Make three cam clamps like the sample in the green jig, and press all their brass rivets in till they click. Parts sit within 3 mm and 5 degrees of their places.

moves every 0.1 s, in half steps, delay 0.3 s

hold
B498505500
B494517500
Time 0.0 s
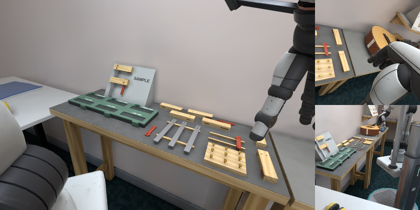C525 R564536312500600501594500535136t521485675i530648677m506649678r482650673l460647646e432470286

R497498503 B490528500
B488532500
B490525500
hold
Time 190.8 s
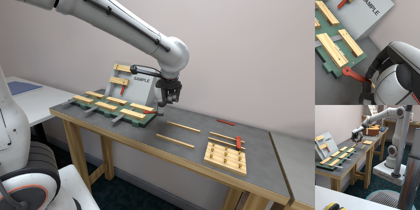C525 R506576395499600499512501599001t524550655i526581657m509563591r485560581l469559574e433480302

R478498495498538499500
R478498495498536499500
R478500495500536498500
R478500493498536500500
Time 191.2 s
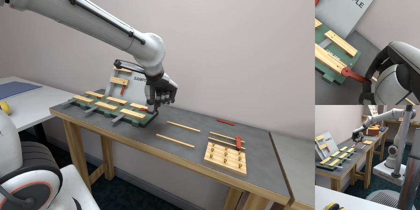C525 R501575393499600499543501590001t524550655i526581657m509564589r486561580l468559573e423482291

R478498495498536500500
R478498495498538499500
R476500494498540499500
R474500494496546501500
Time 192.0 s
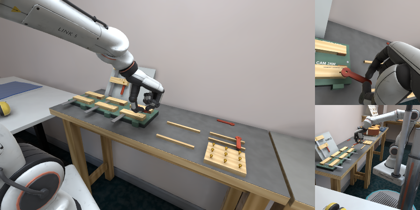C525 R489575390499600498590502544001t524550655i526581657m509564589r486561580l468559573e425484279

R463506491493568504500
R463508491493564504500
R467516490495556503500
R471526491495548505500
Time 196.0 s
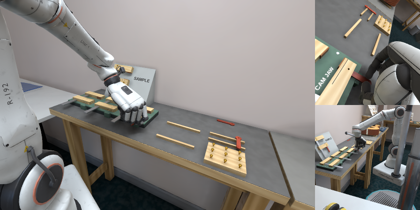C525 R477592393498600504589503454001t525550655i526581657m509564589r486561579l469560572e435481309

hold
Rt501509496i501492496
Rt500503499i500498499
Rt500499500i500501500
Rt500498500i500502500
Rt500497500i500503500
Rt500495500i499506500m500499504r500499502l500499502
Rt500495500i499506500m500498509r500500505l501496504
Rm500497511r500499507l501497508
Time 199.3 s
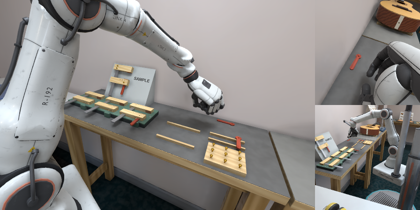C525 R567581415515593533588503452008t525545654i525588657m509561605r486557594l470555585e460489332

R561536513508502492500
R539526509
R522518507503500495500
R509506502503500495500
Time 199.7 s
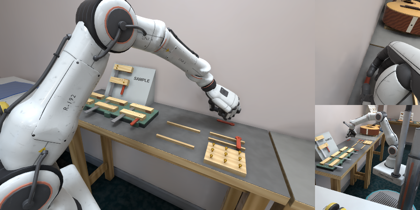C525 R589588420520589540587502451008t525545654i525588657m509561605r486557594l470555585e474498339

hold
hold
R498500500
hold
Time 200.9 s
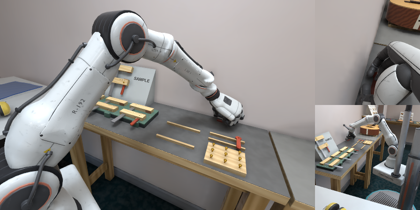C525 R595598421523588542587501450008t525545654i525588657m509561605r486557594l470555585e479503342

R484500471
R481500466
R479500466
R480500468
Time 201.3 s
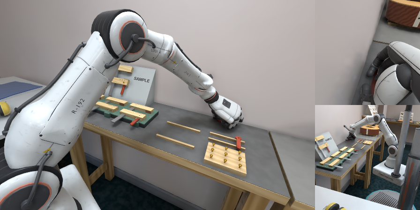C525 R594599419524588542587500450008t525545654i525588657m509561605r486557594l470555585e478502341

R485496475
R492488484
R496474493
R500464498
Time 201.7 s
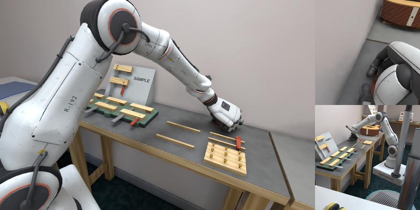C525 R590599412524588542587500450008t525545654i525588657m509561605r486557594l470555585e474497337

R500468502
R500478502
R500488500
hold
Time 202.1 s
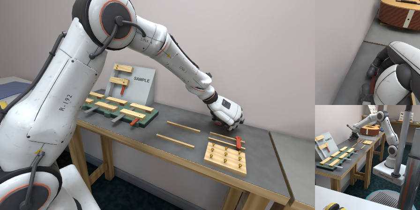C525 R589594410524588542587500450008t525545654i525588657m509561605r486557594l470555585e472495335

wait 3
R498496500
hold
R500496498
hold
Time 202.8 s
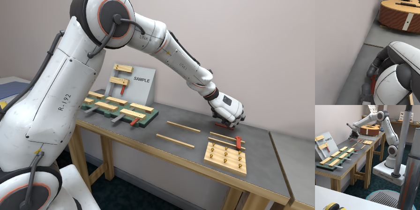C525 R589592411524588542587500450008t525545654i525588657m509561605r486557594l470555585e472495335

hold
Ri500501500
R497498497498494500500t500498500i500502500
R496498493497488503500
R495496487495478503500
R492496484491468504500
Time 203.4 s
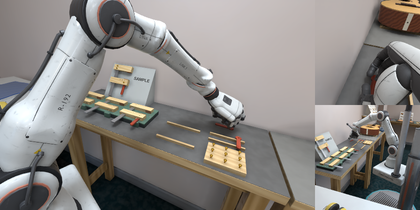C525 R589591411524588542587500450008t525545654i525588657m509561605r486557594l470555585e472495334

R489498482489462505500
R489496482488462503500
R490496484490462502500
R490496486488462503500
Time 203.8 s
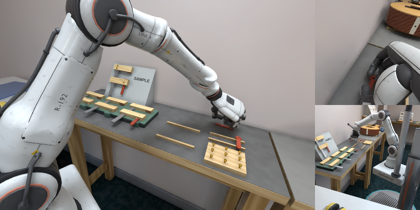C525 R588591409515590541594501465011t524543655i525590657m509561606r486557594l470555585e471493331

R493496489488462501500
R492496492490462501500
R494496493489462499500
R495496497489458497500
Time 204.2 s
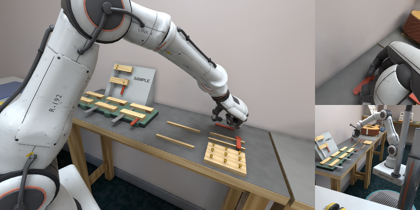C525 R585591405502594534600501494011t524543655i525590657m509561606r486557594l470555585e471492327

R494498500487458497500
R495498503487454497500
R496500509486448495500
R497500513487446491500
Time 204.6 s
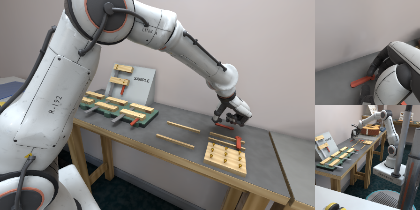C525 R584591404494597525597500524011t524543655i525590657m509561606r486557594l470555585e473493326

R498502517487444489500
R499502519489446488500
R499502519492456492500
R500500515494466493500
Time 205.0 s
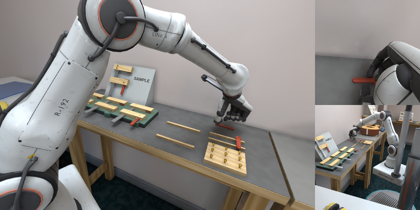C525 R583591405492599511581500559011t524543655i525590657m509561606r486557594l470555585e478495327

R498500509497478497500
R499500504500488498500
hold
R498498499
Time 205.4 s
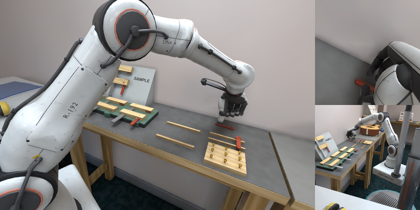C525 R583592409498600501556500583011t524543655i525590657m509561606r486557594l470555585e483499329

hold
hold
R498504499500498500500
R498510499
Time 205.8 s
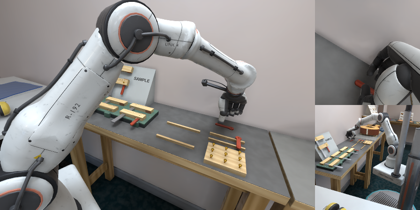C525 R583592410499600500551500586011t524543655i525590657m509561606r486557594l470555585e484500330

R498516499
R500520498
R500520498
R498520499
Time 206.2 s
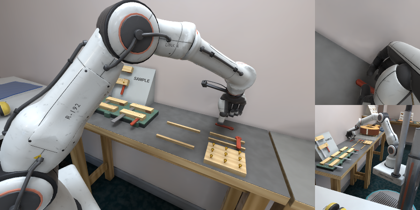C525 R583593410499600500551500586011t524543655i525590657m509561606r486557594l470555585e484500330

R498512500
R498506500
hold
R498500499
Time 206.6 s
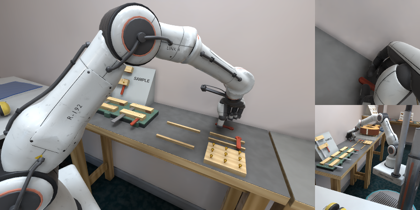C525 R583598409499600500551500586011t524543655i525590657m509561606r486557594l470555585e485501330

Rt500504500i500497500
Rt500506500i500495500
hold
R500500498i501495500
Rt500502500i501496500
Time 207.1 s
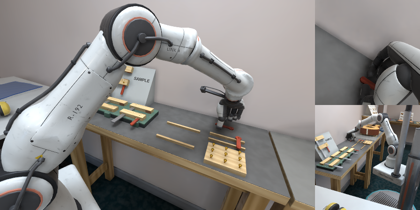C525 R583599410499600500551500586009t525545655i525589656m509561605r486557594l470555585e485502330

Ri501496500
Rt500503500i500496501
Rt500503500i500496501
Rt500501499i500499499l500500499
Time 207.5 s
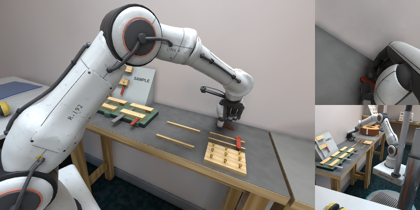C525 R583599410499600500551500586002t525549655i526583656m509561605r486557594l470555585e485502330

Rt500503498i500498498m500500497r500501497l500500498
Rt500505498i500496498m500500496r500500496l500500497
Rm500500496r500500496l500501497
Ri501495499m500500496r500501496l501501497
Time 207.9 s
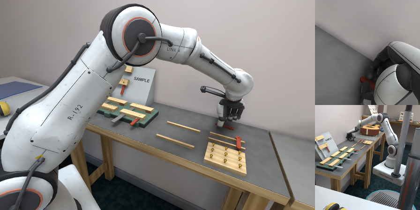C525 R583599410499600500551500586000t524550655i526581657m509561605r486557594l470555585e485502330

Rt501506498i501495498m500500496l501501497
Rt501506497i501494497r500501497l500501497
R498500499t501507497m500501497r499501497
R497492497
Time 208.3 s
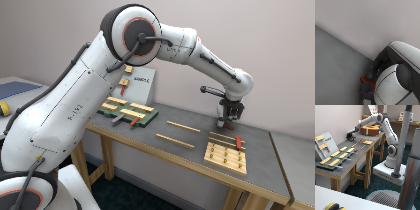C525 R583599410499600500551500586000t524550655i526581657m509562601r486557589l470556581e485502330

R495480495t501508497i501492497m500501497r500501497l501500498
R489458490500498500500
R480440486500496500500t501509496i501491496m500500497r500501497l501501498
R464422480500490500500t502510495i502491495m500500497l500501498
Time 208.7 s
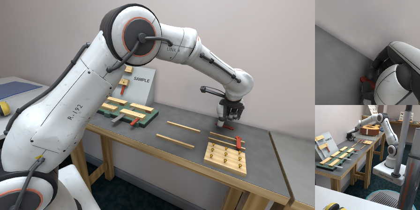C525 R583598409499600500551500586000t524550655i526581657m509562597r486558586l469557578e485501330

R447418478500486502500t502512495i502490495r499501498l500501498
R425428480500480502500
R405442483499472502500t501513494i502489494m500501498r500501498l500500498
R386462492499464504500
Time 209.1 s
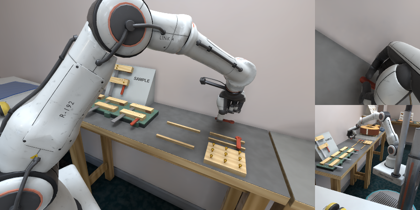C525 R579586407500600501547500588000t524550655i526581657m510563593r486559583l469558576e479496327

R376482498500458506500m500501498r500501498l500501498
R367494503497454505500
R365498503497454505500
R363498504498454507500
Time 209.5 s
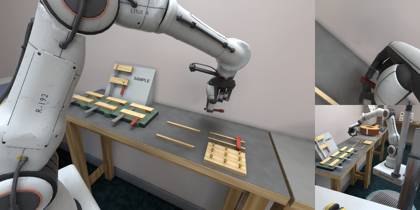C525 R559574403500600501529499596000t524551656i526581657m510564591r486560581l469559573e466488320

R363498504498454507500
R361498504498454507500
R361500504498454507500
R361500504498454507500
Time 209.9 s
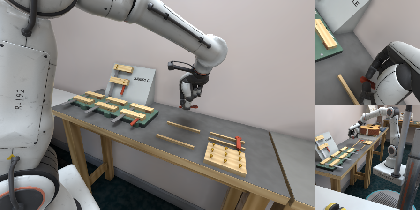C525 R530573404499600500495500600000t524551656i526581657m510564590r486561580l469560572e454483316

R361500504498454507500
R365498503498454507500
R363498504498454507500
R365498503497454505500
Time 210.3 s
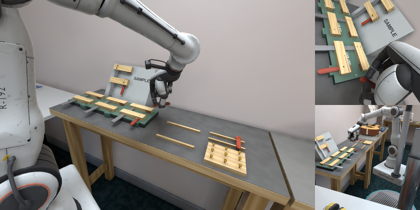C525 R499573405498600498461501592000t524551656i526581657m510564590r486561580l469560572e444481311

R365502503497456505500
R370512502497458505500
R383524503497460505500
R405538501500468506500
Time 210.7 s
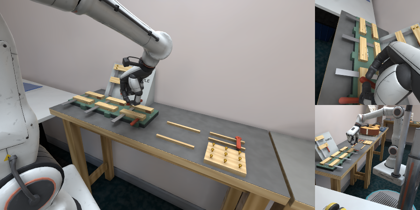C525 R470573406499600496432502573000t524551656i526581657m510564590r486561580l469560572e438481307

R428548500500476506500
R450552498499484504500
R473548499501492504500
R489534499
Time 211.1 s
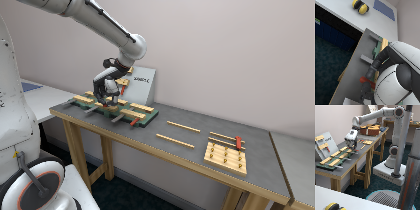C525 R442580406500600493412503548000t524551656i526581657m510564590r486561580l469560572e437481309

R498520499
R500508498
hold
hold
